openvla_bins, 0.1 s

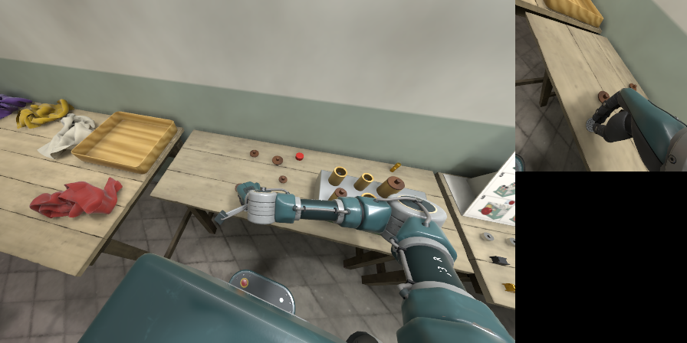R -42 118 625, -1 57 82, -36 -77 53, 4, tips 15 36 125, 24 52 126, 7 56 126, -10 40 66, -21 39 60. Base. Camera 619, 0 -57 -82

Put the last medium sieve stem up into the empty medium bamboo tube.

128 127 127 128 128 128 0 128 132 126 128 126 127 128 126 127 128 128 126 129 128 126 128 128 128
